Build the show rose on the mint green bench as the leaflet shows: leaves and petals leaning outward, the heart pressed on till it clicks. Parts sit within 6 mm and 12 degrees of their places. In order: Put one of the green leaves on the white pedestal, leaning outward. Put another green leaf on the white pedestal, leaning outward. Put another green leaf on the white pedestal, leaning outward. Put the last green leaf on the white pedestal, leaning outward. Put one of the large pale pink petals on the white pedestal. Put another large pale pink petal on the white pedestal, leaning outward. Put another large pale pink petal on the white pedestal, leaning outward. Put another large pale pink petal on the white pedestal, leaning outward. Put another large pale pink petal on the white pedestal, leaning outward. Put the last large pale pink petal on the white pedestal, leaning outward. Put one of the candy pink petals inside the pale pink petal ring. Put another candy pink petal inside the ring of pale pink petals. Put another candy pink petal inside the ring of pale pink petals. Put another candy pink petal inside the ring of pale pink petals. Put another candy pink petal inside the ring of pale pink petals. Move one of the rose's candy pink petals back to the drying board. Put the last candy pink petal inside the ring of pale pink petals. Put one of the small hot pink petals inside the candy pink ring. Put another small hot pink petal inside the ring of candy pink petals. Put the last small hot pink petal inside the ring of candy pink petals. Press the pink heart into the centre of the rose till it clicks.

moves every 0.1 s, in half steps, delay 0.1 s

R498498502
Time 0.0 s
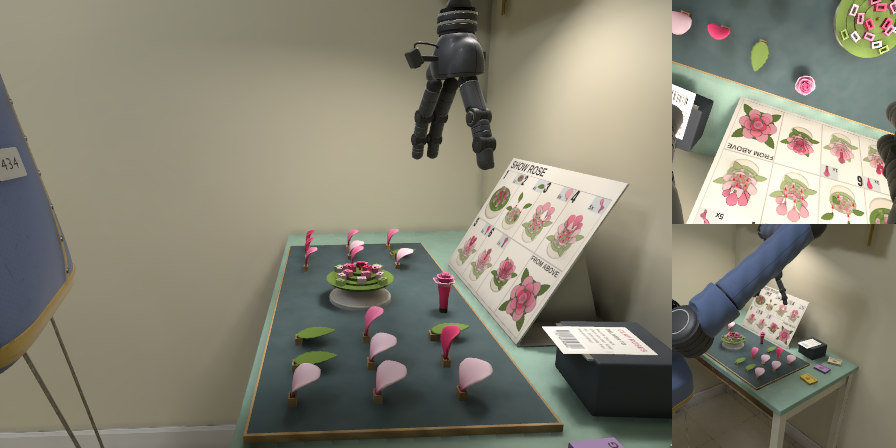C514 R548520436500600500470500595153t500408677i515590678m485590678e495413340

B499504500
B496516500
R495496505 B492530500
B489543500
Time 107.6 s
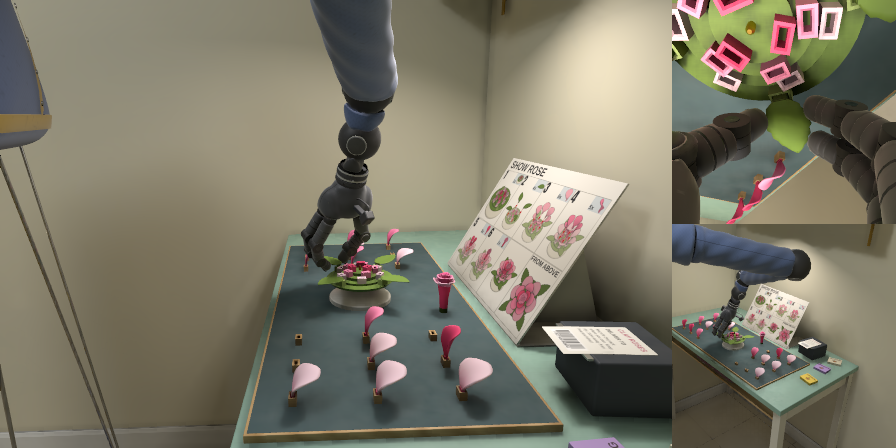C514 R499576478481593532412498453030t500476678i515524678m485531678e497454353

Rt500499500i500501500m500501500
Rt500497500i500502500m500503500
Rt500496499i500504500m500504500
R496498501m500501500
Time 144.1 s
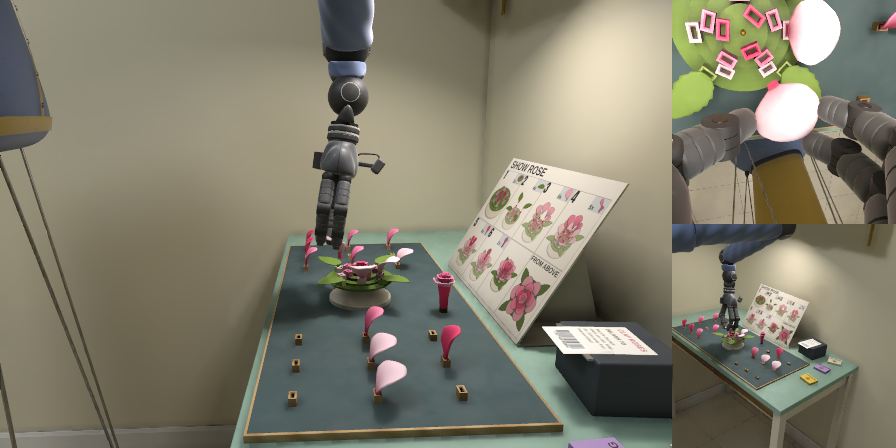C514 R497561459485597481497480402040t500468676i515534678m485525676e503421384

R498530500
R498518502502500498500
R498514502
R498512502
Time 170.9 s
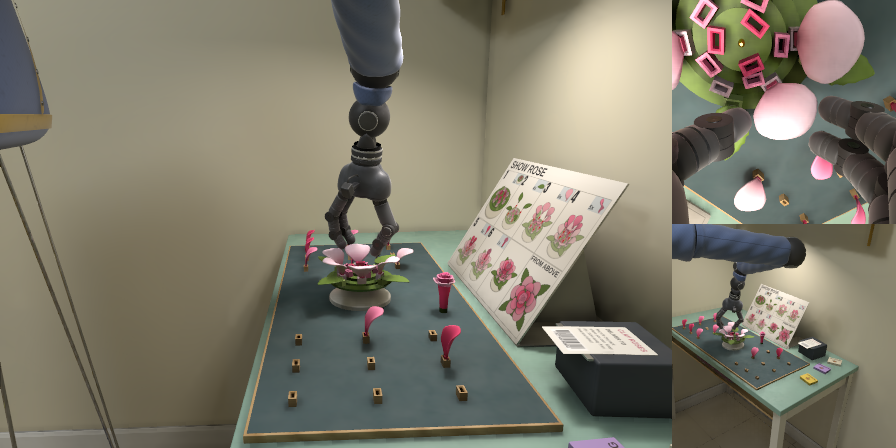C514 R513570481494598521416484553049t500463677i515536678m485533678e501445365

R518460522498524498500m500502500
R536460542499546496500
R556472563495568493500m500501500
R569488578493584492500e508514596
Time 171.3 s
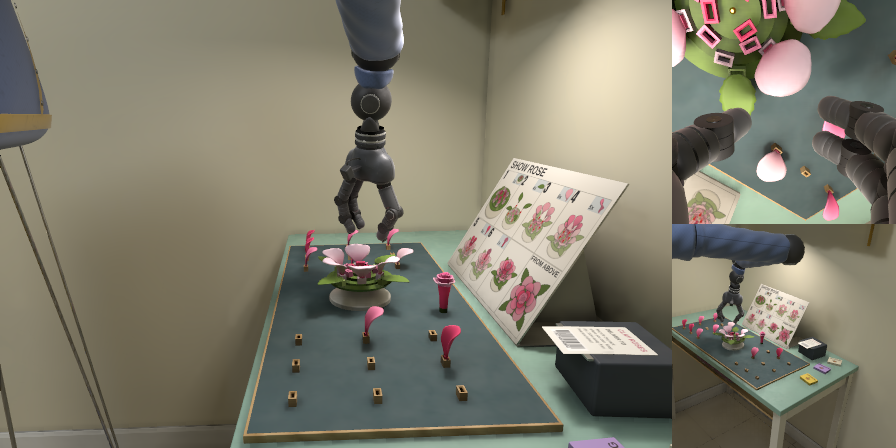C514 R519562487501598520431486571050t500463677i515536678m485535678e502443368

R576498586493590494500e506516618
R574500583493590494500e500516633
R568514576493584494500
R558528563493570494500
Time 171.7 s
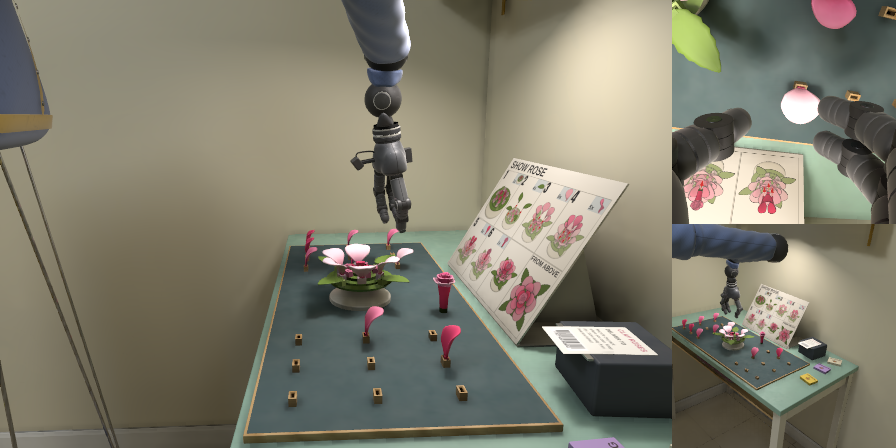C514 R536562504514599510489491599051t500463677i515535678m485535678e503445391

R535542538495544495500
R511544515497518495500
R500534500
R498516500
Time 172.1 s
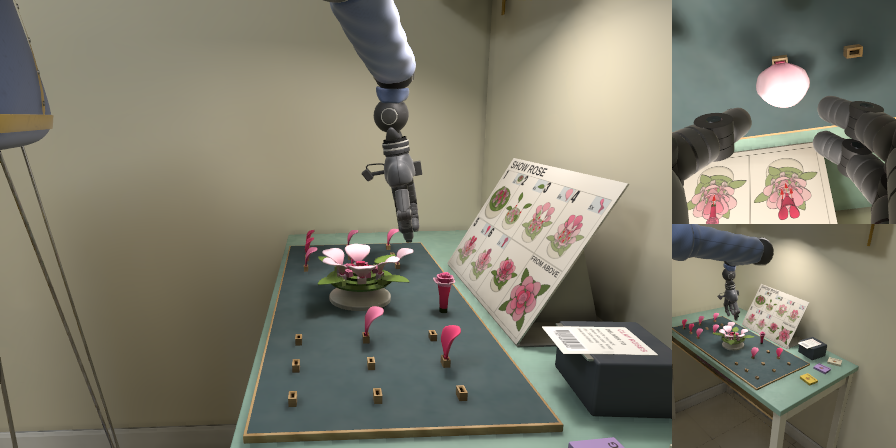C514 R543571511517599502516495599051t500463677i515535678m485535678e500453410

hold
hold
R498498502
hold
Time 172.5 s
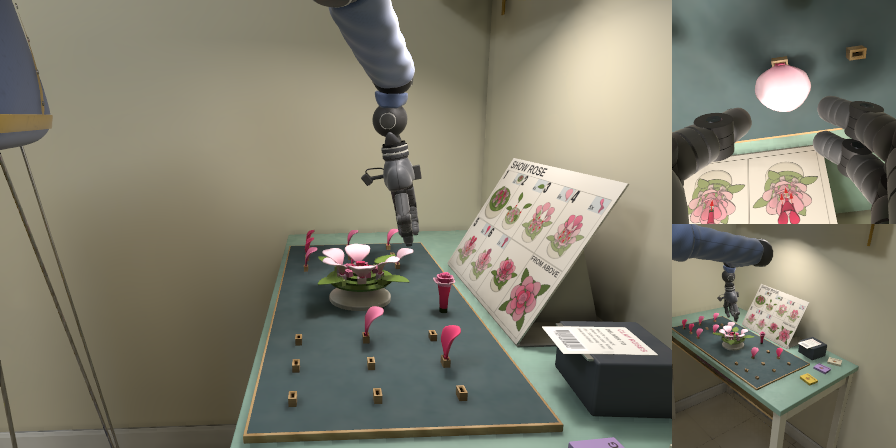C514 R543573511518598503516494599051t500463677i515535678m485535678e500454410

R498500500t500498500i500503500m500503500
R498506500
R498514502
R496524501500498500500
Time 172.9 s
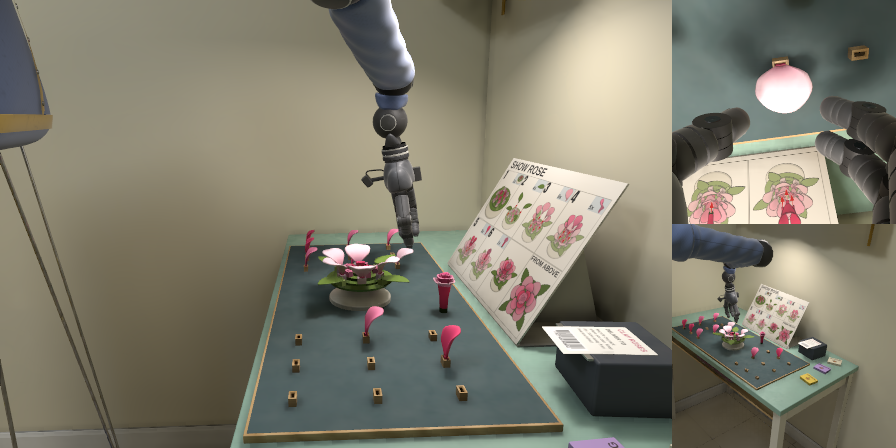C514 R543574511518598503516494599054t500461677i515538678m485538678e500455410

R496532501
R498530500
R498520500
R498512502502500500500e497508503
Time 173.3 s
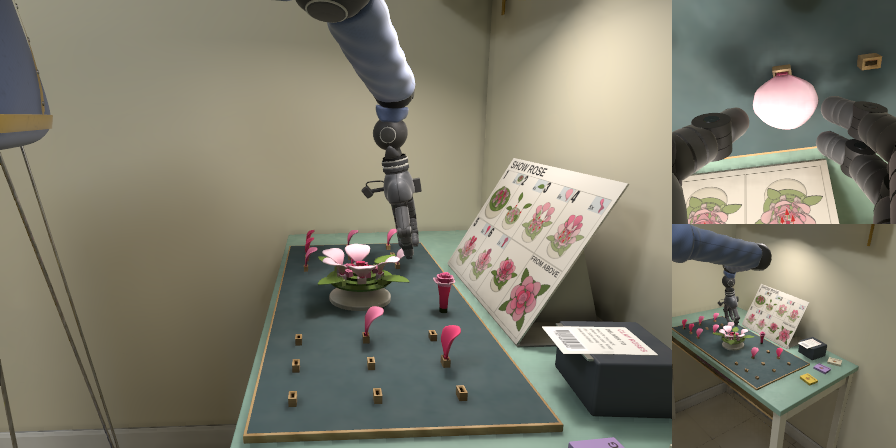C514 R543581510517598503515495599055t500461677i515538678m485538678e499459411

R496506501
hold
hold
hold
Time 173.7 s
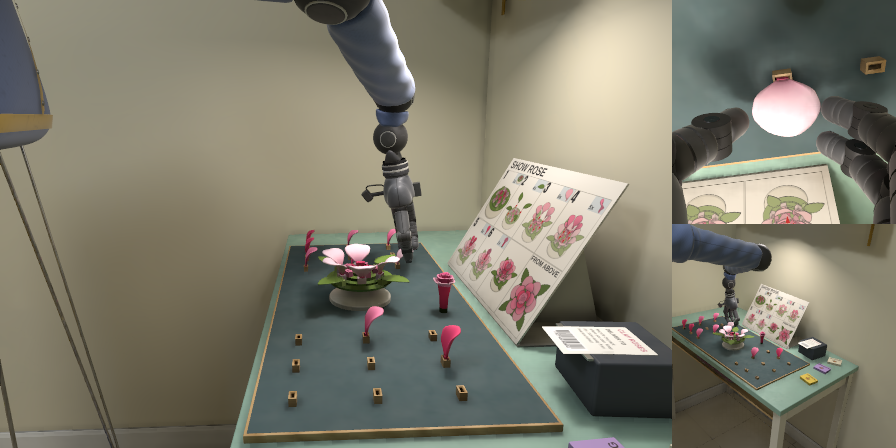C514 R543582510517598504515494599055t500461677i515538678m485538678e499459411

Rt500505500i500495500m500495500
R497498503
Rt500505500i500495500m500495500
R498496502t500499500i500499500m500495500
Rt500502499i500497499m500499499
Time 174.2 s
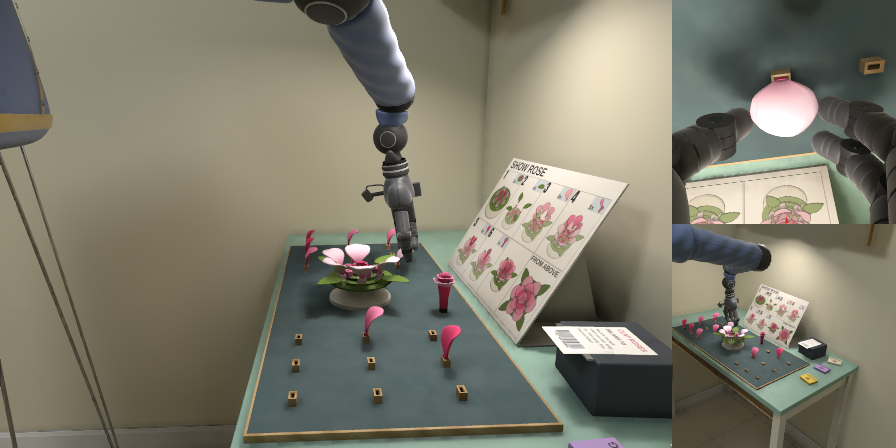C514 R543582511517598504515494599048t500464677i515535678m485534678e499459411

Rt500506499i500495499m500498500
R498498502t500509498i500493498m500497499
hold
Rt500508498i500492498m500496499
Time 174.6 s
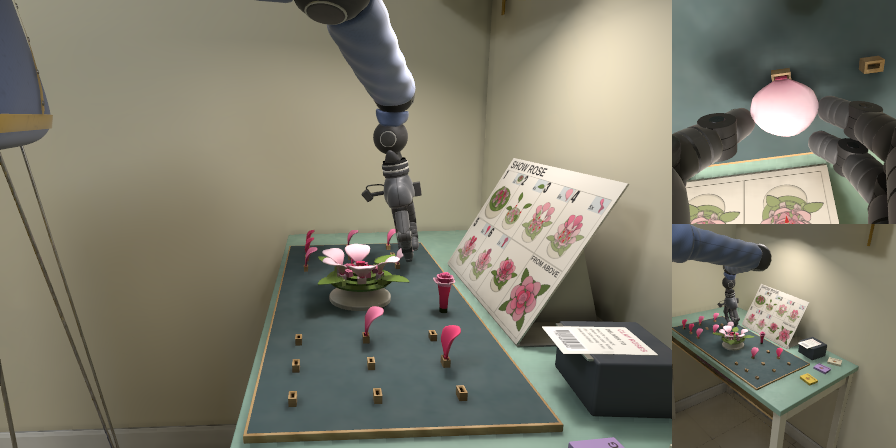C514 R543582511517598504515494599045t500466676i515535678m485531678e499459411

hold
Rt500507499
hold
hold
R496494501499502496500
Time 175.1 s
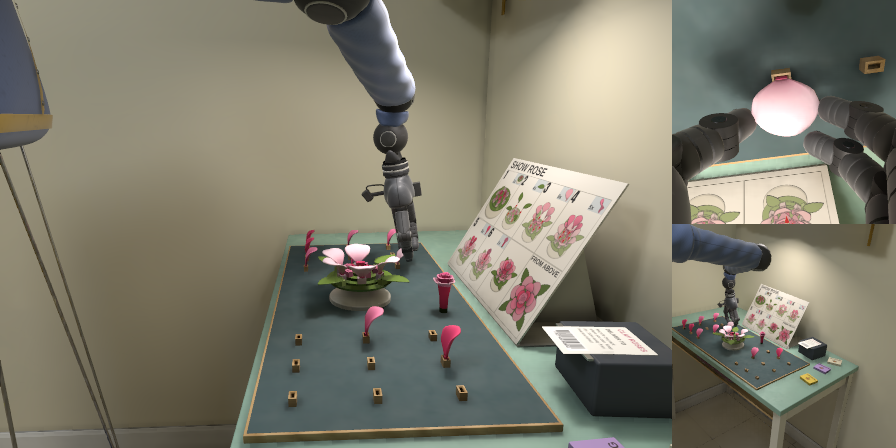C514 R543582511517598503515494599042t500467676i515535678m485527677e499459411

R494492501500504492500
R494484501
R496476499
R498462502500494502500
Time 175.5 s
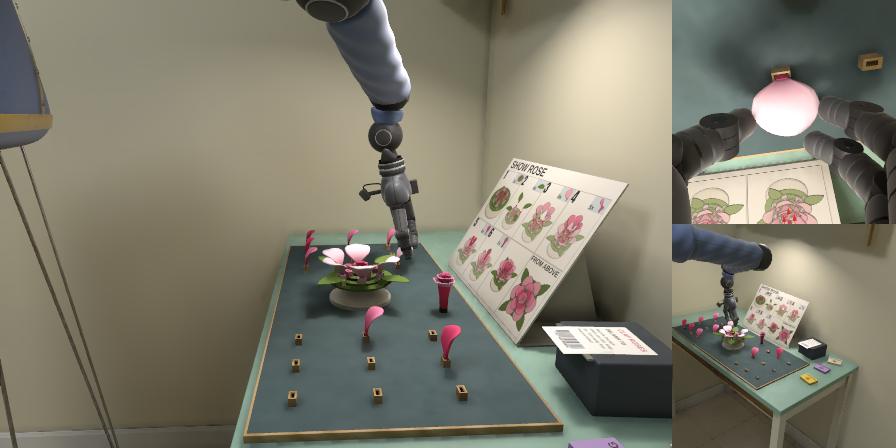C514 R543580511521598503517493598042t500467676i515535678m485527677e499459410

R498448502499486504500
R500424500499480506500e509454488
R497408495499478506500e510442480
R487412473499478506500e512444462
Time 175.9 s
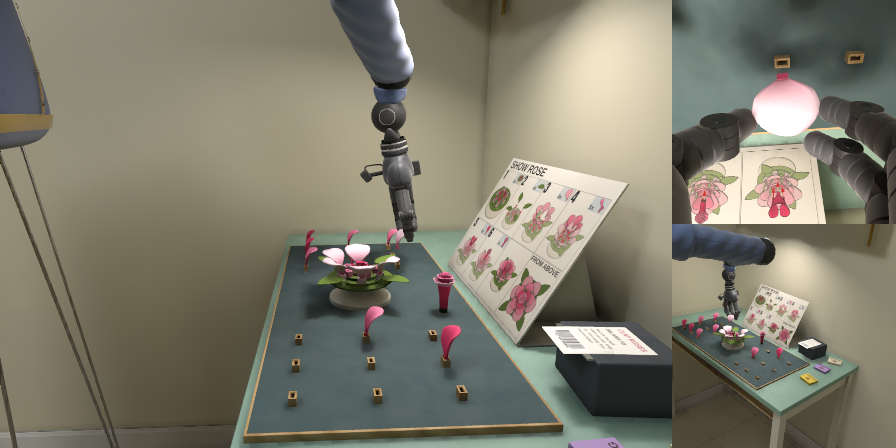C514 R543568510518598505506494600042t500467676i515536678m485527677e501452408

R475430444498478508500
R465460417498478508500
R459486403498478508500
R456498399496478507500t500507498i500489498m500499500
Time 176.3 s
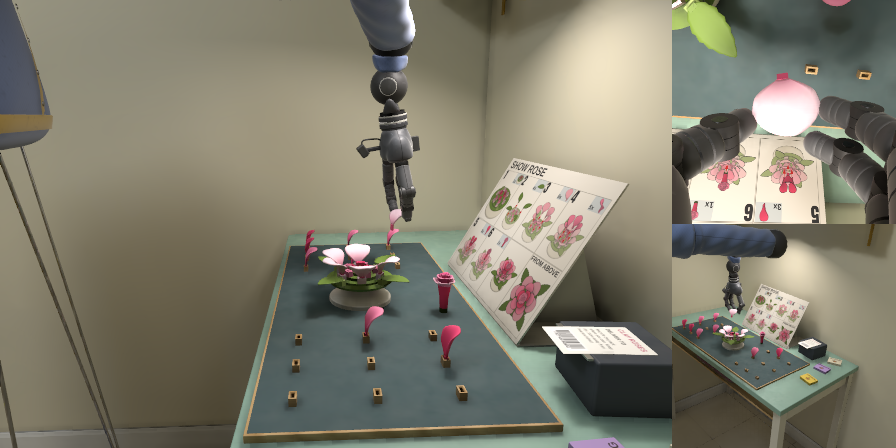C514 R537556497513599507489495599042t500467676i515536678m485527677e503442393

R459500403496478507500
R464502419496478507500e495494427
R470506438496480507500
R482508468497482505500
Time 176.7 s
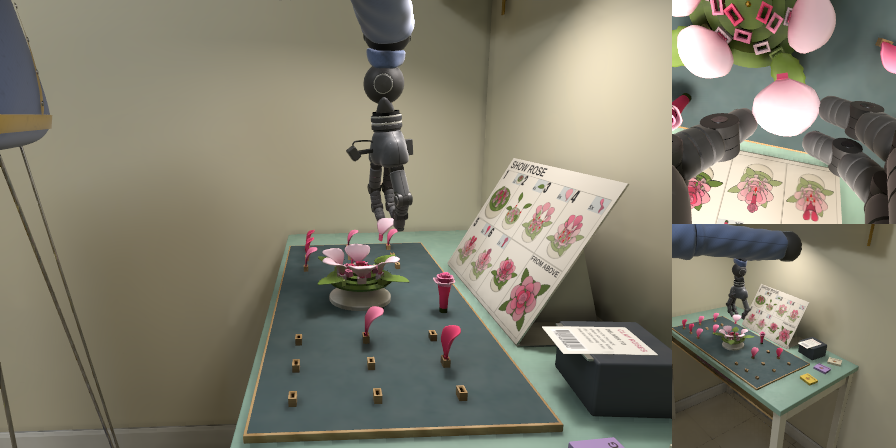C514 R529556478508599507473495596041t500467676i515536678m485526677e503440373

R493510486497486505500
R497504497497492503500
hold
hold
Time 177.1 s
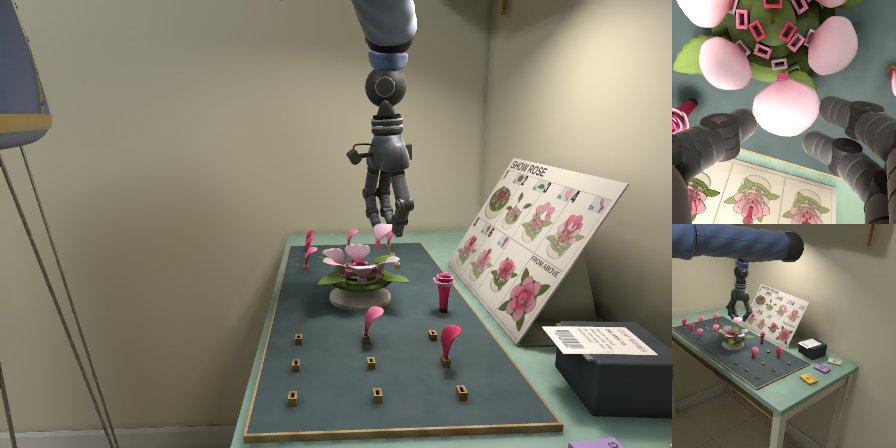C514 R528558475505600506465496594041t500467676i515536678m485526677e502440370

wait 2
R498506502
R498518502
R498530500
R498536500
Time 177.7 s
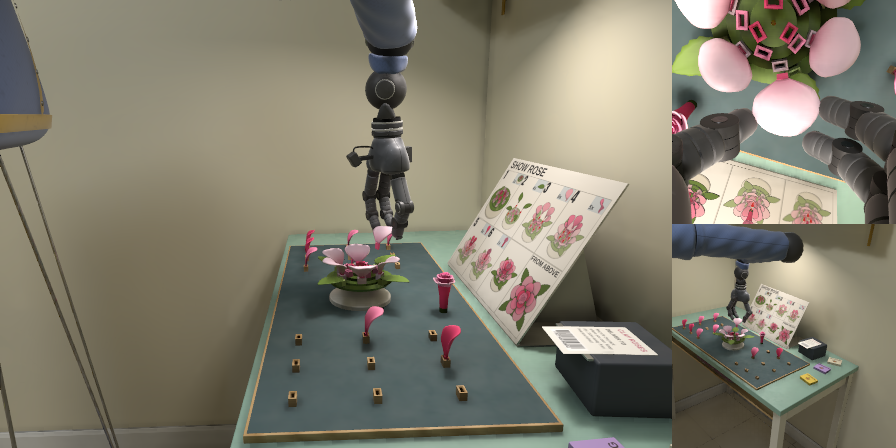C514 R528560474504600506466496594041t500467676i515536678m485526677e502442370

R496528499498500498500
R496518501
R498514502
R498512502
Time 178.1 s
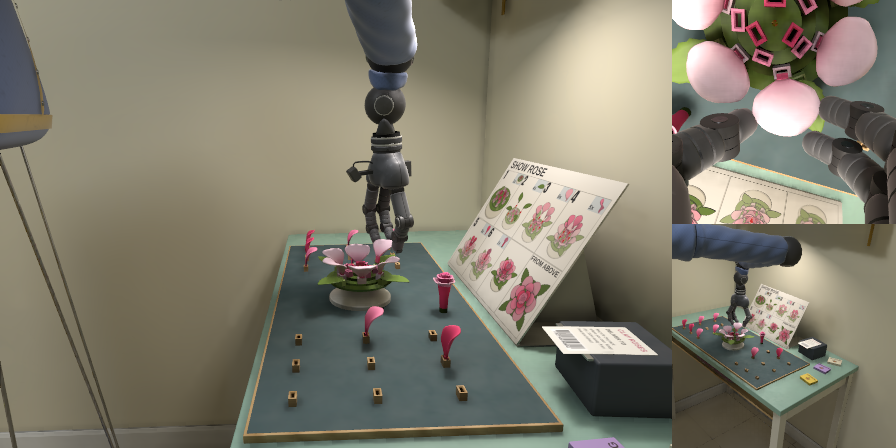C514 R528567474505600505466497594041t500467676i515536678m485526677e502445371

R496510499503500495500
R492508498506500489500
R491506496506500489500
R492502498506500493500
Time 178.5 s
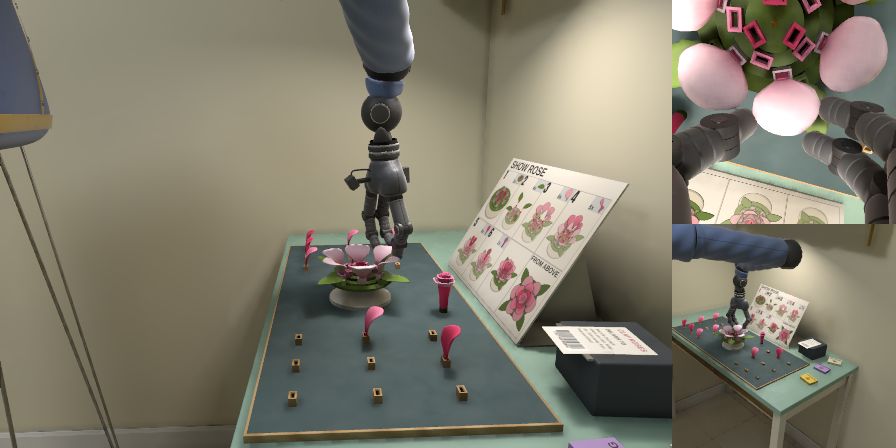C514 R527570474509599507465496594041t500467676i515536678m485526677e501448369

R494500501503500497500
hold
hold
hold
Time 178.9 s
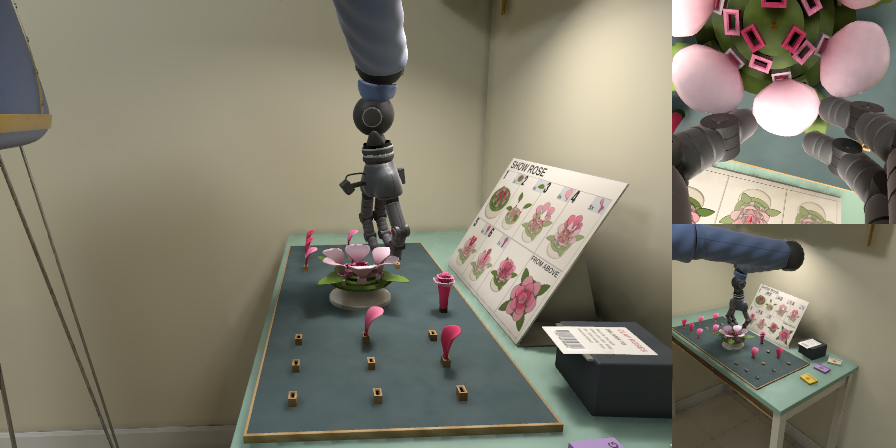C514 R527570474512599509465495594041t500468676i515536678m485526677e501448366

Rt500505499i500492499
Rt500502500i500497500
Rt500499500i500501500m500501500
Rt500498500i500502500m500502500e501496504
